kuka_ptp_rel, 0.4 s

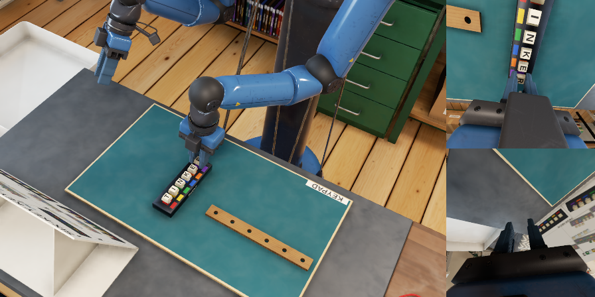R joints 15 -8 134 0 -98 25, 440 -312 169, 46 -12 -88, 59 78 20, 30. L joints -31 13 93 3 -105 31, 452 -21 57, 0 -5 -100, -2 -100 5, 17. Torso joints 725. Base. Camera 1120 386 1015, -58 -30 -76, -52 85 6

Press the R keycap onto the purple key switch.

R: PTP_REL {A1 -0.07, A2 0.23, A3 -0.31, A4 -0.05, A5 -0.01, A6 0.04}
L: PTP_REL {A1 0.07, A2 0.00, A3 -2.01, A4 0.02, A5 1.92, A6 -0.15}
L: GRIP(0.3)
